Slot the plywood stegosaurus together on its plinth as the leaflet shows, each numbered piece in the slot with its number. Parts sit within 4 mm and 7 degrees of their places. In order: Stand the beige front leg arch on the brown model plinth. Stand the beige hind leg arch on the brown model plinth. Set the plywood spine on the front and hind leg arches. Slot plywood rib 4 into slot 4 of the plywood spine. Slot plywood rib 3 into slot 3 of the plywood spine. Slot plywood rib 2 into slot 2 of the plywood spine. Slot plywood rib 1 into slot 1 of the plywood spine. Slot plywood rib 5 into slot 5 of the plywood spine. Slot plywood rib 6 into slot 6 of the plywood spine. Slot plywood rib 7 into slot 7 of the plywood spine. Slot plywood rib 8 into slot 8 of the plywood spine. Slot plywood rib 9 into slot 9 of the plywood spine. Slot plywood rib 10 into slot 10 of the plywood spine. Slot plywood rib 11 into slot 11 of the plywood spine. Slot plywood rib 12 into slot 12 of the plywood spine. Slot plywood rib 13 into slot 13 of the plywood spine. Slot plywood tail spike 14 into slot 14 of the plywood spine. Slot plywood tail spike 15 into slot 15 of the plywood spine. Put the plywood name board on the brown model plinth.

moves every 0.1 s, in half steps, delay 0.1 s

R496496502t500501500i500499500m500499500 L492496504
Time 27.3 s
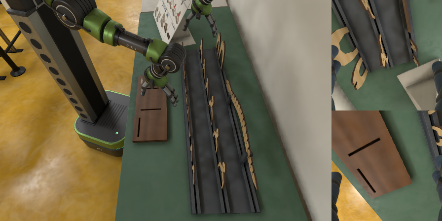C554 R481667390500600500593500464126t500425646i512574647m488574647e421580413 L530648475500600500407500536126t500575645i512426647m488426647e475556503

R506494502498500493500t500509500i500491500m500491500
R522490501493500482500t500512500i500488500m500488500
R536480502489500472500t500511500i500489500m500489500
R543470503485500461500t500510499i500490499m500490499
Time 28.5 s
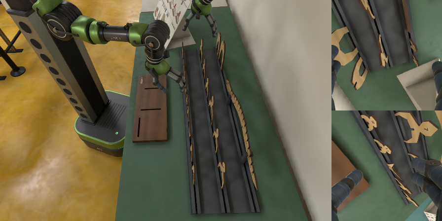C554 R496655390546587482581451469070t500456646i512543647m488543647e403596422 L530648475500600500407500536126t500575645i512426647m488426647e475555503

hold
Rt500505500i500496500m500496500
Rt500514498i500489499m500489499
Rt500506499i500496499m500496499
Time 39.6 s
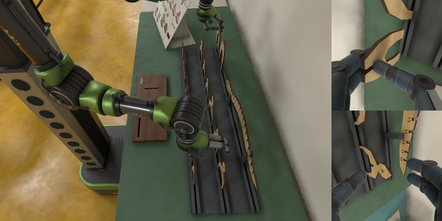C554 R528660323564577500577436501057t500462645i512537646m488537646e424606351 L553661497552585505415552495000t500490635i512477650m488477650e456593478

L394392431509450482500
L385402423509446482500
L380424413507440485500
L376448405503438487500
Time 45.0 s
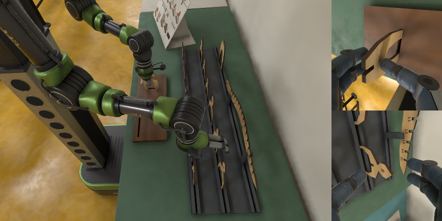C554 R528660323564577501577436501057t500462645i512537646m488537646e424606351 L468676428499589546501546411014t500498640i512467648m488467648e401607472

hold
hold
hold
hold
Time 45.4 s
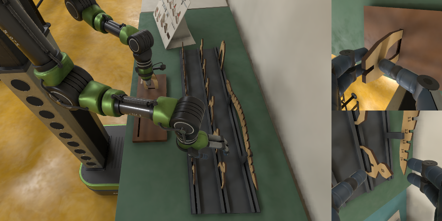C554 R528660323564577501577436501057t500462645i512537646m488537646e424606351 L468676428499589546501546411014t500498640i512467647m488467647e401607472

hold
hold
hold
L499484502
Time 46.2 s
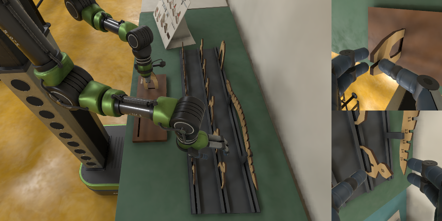C554 R528660323564577501577436501057t500462645i512537646m488537646e424606351 L468670428500589546501546411014t500497640i512467647m488467647e401607472

L545436524502524501500
L571446539503538502500
L592454548504548501500
L609462555504558501500
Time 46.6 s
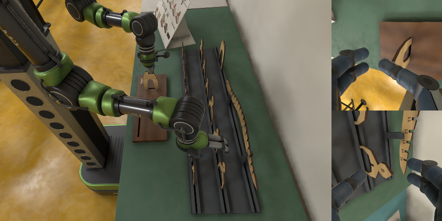C554 R528660323564577501577436501057t500462645i512537646m488537646e424606351 L476660432506589546488546412014t500497640i512467647m488467647e403607470

L621468562504564501500
L629472568503568500500
L634474572503570500500
L637478574503572500500
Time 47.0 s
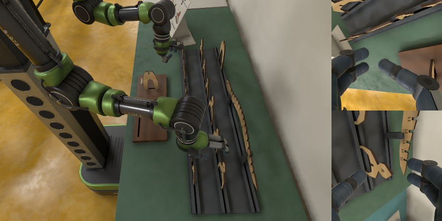C554 R528660323564577501577436501057t500462645i512537646m488537646e424606351 L497655442522588542457547423014t500497640i512467647m488467647e411607465

L640480574503574500500
L641484575503574500500
L641488575501574498500
L637492574501572498500
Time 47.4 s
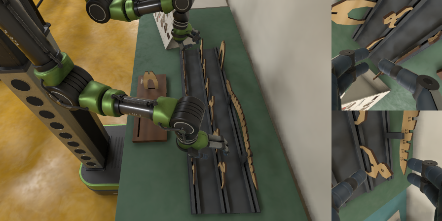C554 R528660323564577501577436501057t500462645i512537646m488537646e424606351 L521652454537588530430548447014t500497640i512467647m488467647e426606463

L632496571500570497500
L625500567500566497500
L615504563498562496500
L598510552498554496500
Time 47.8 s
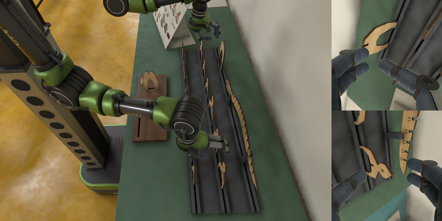C554 R528660323564577501577436501057t500462645i512537646m488537646e424606351 L543652466547587513415549478014t500497640i512467647m488467647e443600465

L580518543500544497500
L552528527500528497500
L525534514
L506526505
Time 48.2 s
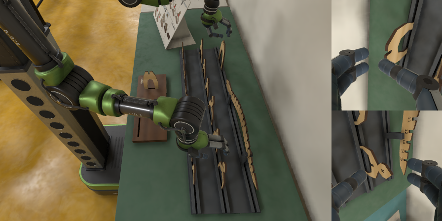C554 R528660323564577500577436501057t500462645i512537646m488537646e424606351 L556656472550587501413550498014t500497640i512467647m488467647e456594469

hold
hold
L498500499500500500500
hold
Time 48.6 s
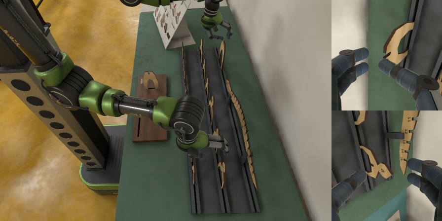C554 R528660323564577501577436501057t500462645i512537646m488537646e424606351 L557658472550587500413550499014t500497640i512467647m488467647e458593469

hold
hold
L497506500
L498516499501500498500
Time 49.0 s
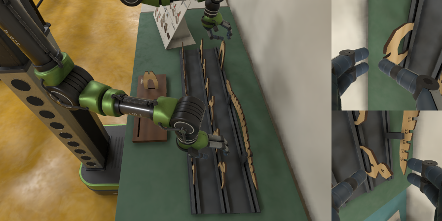C554 R528660323564577500577436501057t500462645i512537646m488537646e424606351 L557659472550587500413550499014t500497640i512467647m488467647e458593469

L498538499
L498556499
L497562500
L497556500
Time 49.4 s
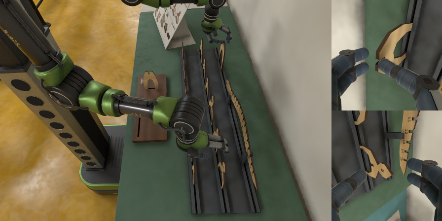C554 R528660323564577500577436501057t500462645i512537646m488537646e424606351 L557665472550586501414550499014t500497640i512467647m488467647e459592469

L497536500
hold
hold
hold
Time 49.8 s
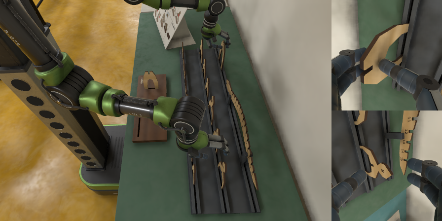C554 R528660323564577500577436501057t500462645i512537646m488537646e424606351 L557671472550586501414550499014t500497640i512467647m488467647e460591469

hold
Lt500492495i500510501m500510501
Lt500492494i500507502m500507502
Lt500493495i500508502m500508502
Li500509501m500509501
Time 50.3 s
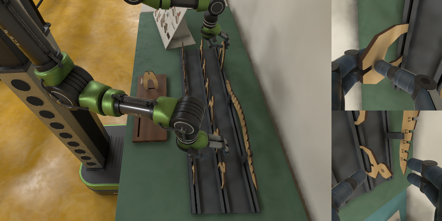C554 R528660323564577500577436501057t500462645i512537646m488537646e424606351 L557671472550586501414550499001t500491635i512473648m488473648e460591469

Li500511499m500511499
Lt500498498i500512498m500512498
Lt500497498i500512498m500512498
Lt500495497
Lt500493496
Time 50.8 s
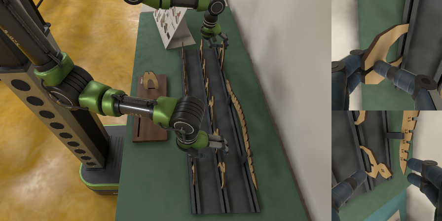C554 R528660323564577501577436501057t500462645i512537646m488537646e424606351 L557671472551586501414551499000t500492635i512478650m488478650e460591469

Lt500491495
Lt500489493
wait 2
L499486502
L499470502
L499450502
L494434498
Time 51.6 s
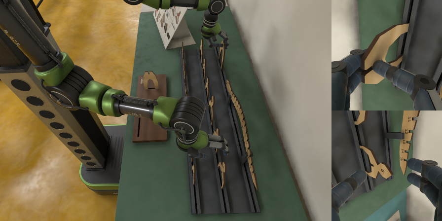C554 R528660323564577500577436501057t500462645i512537646m488537646e424606351 L557670472550587501413550499000t500491635i512477650m488477650e460591469

L475422481500490497500
L450416460499478494500
L423416436498464493500
L403418419499456492500
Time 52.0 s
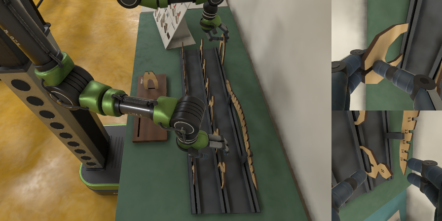C554 R528660323564577500577436501057t500462645i512537646m488537646e424606351 L554658470551586503414551495000t500490635i512477650m488477650e454595468

L390428406499448492500
L384438399498442493500
L379452395499438494500
L376466393498436496500
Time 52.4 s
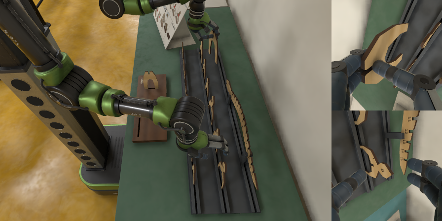C554 R528660323564577500577436501057t500462645i512537646m488537646e424606351 L536645453552583519423555468000t500490635i512477650m488477650e434603462

L375484390498436499500
L375500390499436502500
L375514390498434503500
L375524390496434505500
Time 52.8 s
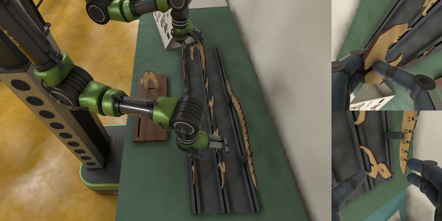C554 R528660323564577500577436501057t500462645i512537646m488537646e424606351 L518642438544583535437556446000t500490635i512477650m488477650e426605459

L375532390495436506500
L376540393497436508500
L377544394494438508500
L379548395495440506500
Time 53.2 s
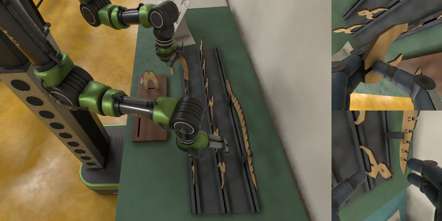C554 R528660323564577500577436501057t500462645i512537646m488537646e424606351 L498646420526584547460554426000t500490635i512477650m488477650e422606457

L385550400494442505500
L395552407494446505500
L408554420494454505500
L424554435495462504500
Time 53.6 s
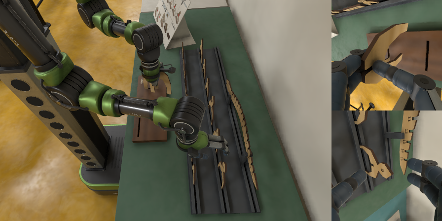C554 R528660323564577501577436501057t500462645i512537646m488537646e424606351 L477655401505586551488551415000t500490635i512477650m488477650e420605452

L449552458496474502500
L473546479
L489532494
hold
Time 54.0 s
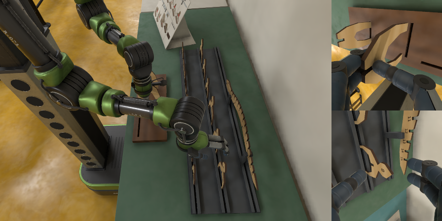C554 R528660323564577501577436501057t500462645i512537646m488537646e424606351 L469663394497586550499550414000t500490635i512477650m488477650e419605451

hold
hold
hold
L498500503499500502500
L499504504496500502500
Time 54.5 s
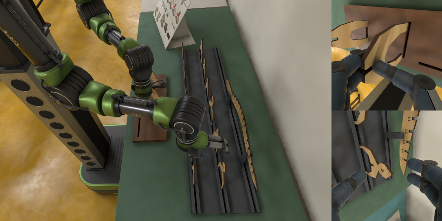C554 R528660323564577501577436501057t500462645i512537646m488537646e424606351 L469665394497587550499550413000t500490635i512477650m488477650e419605451

L501508506493500502500
L502510504493500502500
L502512504
L500510503497500500500
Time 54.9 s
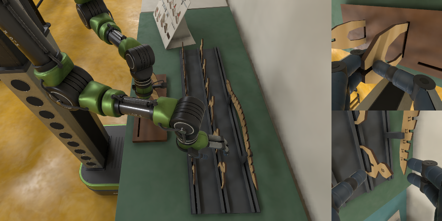C554 R528660323564577501577436501057t500462645i512537646m488537646e424606351 L469666394496588547499547412000t500490635i512477650m488477650e419605452

L500508503
L499506502500500497500
L493506502499500494500
L489506502499502492500
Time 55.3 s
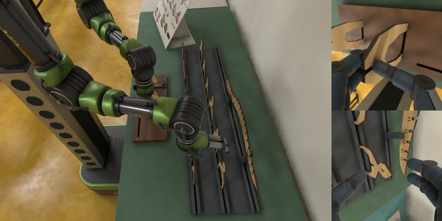C554 R528660323564577501577436501057t500462645i512537646m488537646e424606351 L469668394495588546499546411000t500490635i512477650m488477650e419605452

L490510503
L493510502500500497500
hold
hold
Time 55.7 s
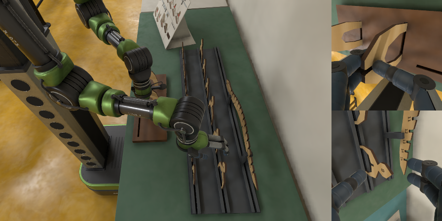C554 R528660323564577501577436501057t500462645i512537646m488537646e424606351 L468670394499589546500546411000t500490635i512477650m488477650e418606453

hold
hold
Lt500509506i500491500m500491500
Lt500516509i500488500m500488500
Lt500521511
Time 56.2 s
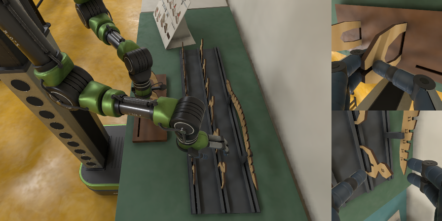C554 R528660323564577501577436501057t500462645i512537646m488537646e424606351 L468670394498589546500546411000t500492636i512475650m488475650e418606453

Lt500512506i500492499m500492499
L499500502t500498499i500498498m500498498
Lt500491496i500500498
Lt500491496i500502498m500501498
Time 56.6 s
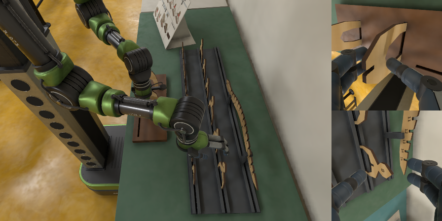C554 R528660323564577501577436501057t500462645i512537646m488537646e424606351 L468670394498589546500546411024t500507644i512466650m488466650e418606453

Lt500495497i500501498m500501498
hold
Lt500499499
hold
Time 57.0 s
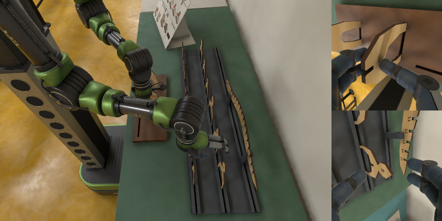C554 R528660323564577501577436501057t500462645i512537646m488537646e424606351 L468670394498589546500546411014t500498640i512467647m488467647e418606453

hold
R506496515 L499484502
R515494527502498501500 L497466500
R526492542500498503500 L497444500
R530490553502500504500 L499430504501502498500
R537488561501500506500 L511430521502516497500
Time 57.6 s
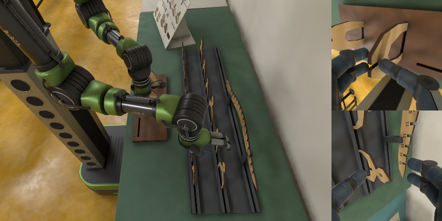C554 R530660326563577501577436501057t500462645i512537646m488537646e426605351 L468666394498589546500546411014t500498640i512467647m488467647e417606453

R541488569501500506500 L524438544504534495500
R543488573502498507500 L538448569506550495500
R546488575502498507500 L549458588508562493500
R546488578501500508500 L560466603509570492500
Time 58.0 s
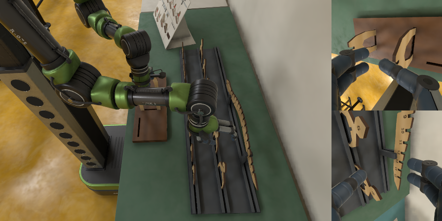C554 R537658336561579502579439501057t500462645i512537646m488537646e432604352 L472655399508588547488547413014t500498640i512467647m488467647e416606456

R548488579500500507500 L567472614509572492500
R548488579500500507500 L571476622509574492500
R548490579500500507500 L573478626509574492500
R545492577500500510500 L574482627510574490500
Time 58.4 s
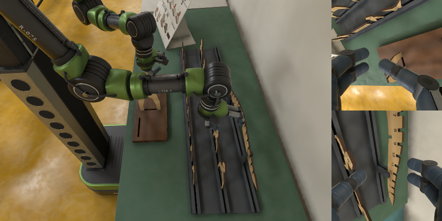C554 R546657351557582502582443500057t500462645i512537646m488537646e444600355 L485650420533585541453552429014t500498640i512467647m488467647e409607466

R543496573 L576484628510574490500
R541498569500498507500 L574486627510574490500
R537502564500498507500 L573486626510574490500
R532508554500500507500 L569488618510574490500
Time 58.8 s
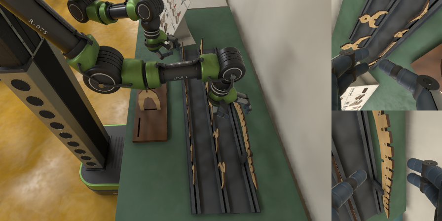C554 R553656361553585501585447501057t500462645i512537646m488537646e451596358 L497647438550582529434557452014t500498640i512467647m488467647e404607469

R524516544498500506500 L565490610510572490500
R517526528 L556492595509566492500
R507532513 L545494580508556493500
R501528506 L528494552506536495500
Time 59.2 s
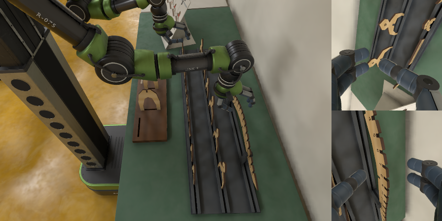C554 R557659369550586501586450501057t500462645i512537646m488537646e459592361 L508646456562578509423562485014t500498640i512467647m488467647e403607468

hold
hold
hold
hold
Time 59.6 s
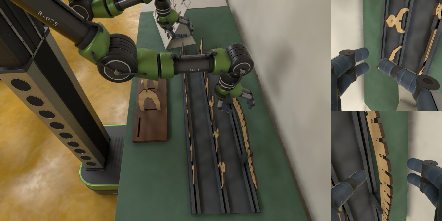C554 R558663370550587501587450502057t500462645i512537646m488537646e460591362 L512645462564577500423564498014t500498640i512467647m488467647e404607467

hold
hold
L498500499500502500500
hold
hold
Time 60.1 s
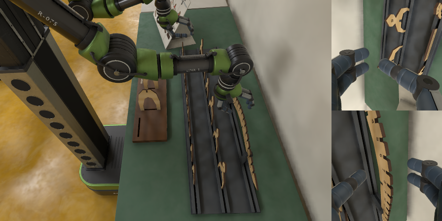C554 R558663370550587501587450502057t500462645i512537646m488537646e460591362 L512645462564577501423564499014t500498640i512467647m488467647e404607467

L498498499
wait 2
Rt500514501i500496500m500496500
hold
Rt500514500
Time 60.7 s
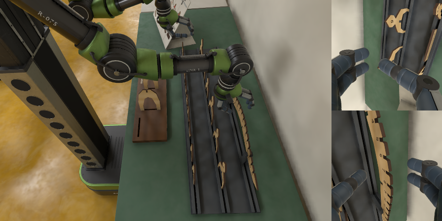C554 R558663370550587501587450502051t500468646i512535646m488535646e460591362 L512645462564577500423564499014t500498640i512467647m488467647e404607467

Rt500515499
Rt500515498
Rt500515497
Rt500515496
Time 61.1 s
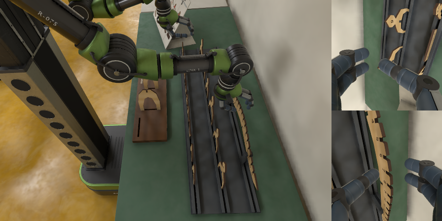C554 R558663370550587501587450502033t500483645i512533646m488533646e460591362 L512645462564577500423564499014t500498640i512467647m488467647e404607467

Rt500510497
hold
hold
Rt500501500
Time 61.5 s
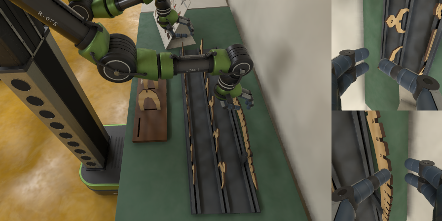C554 R558663370550587501587450502019t500498642i512533646m488533646e460591362 L512645462564577500423564499014t500498640i512467647m488467647e404607467

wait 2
R498504499
R500514497502502501500
R500536497
R500554497
R497560498
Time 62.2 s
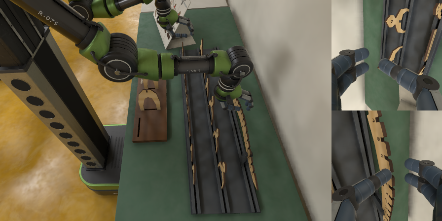C554 R558665370550587501587450501018t500498642i512533646m488533646e461590362 L512645462564577500423564499014t500498640i512467647m488467647e404607467

R497552500
R496534499
hold
hold
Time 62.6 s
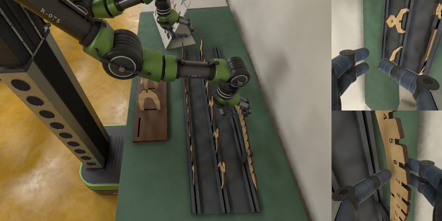C554 R558674370549587501587451500018t500498642i512533646m488533646e464588362 L512645462564577500423564499014t500498640i512467647m488467647e404607467

hold
hold
Rt500512492i500491501m500491501
Ri500493502m500493502
Ri500493502m500493502
